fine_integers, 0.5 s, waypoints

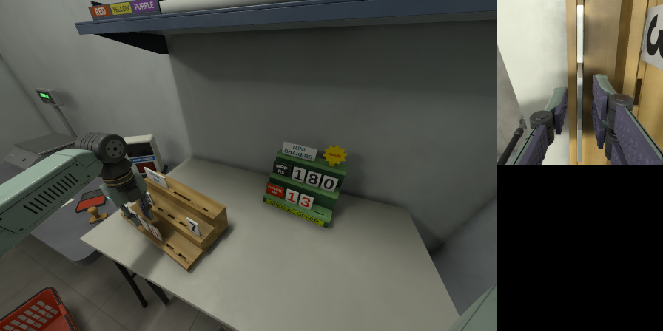R 687 120 928, 0 0 -100, 54 -84 0, 24. Base. Camera 236 -38 1353, 75 -36 -56, -43 -90 0
68692,11952,92760,-30139,-8812,69,2400,0,0,0

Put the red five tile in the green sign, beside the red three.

68737,11972,91788,-30150,-8822,60,2400,-4,6,0
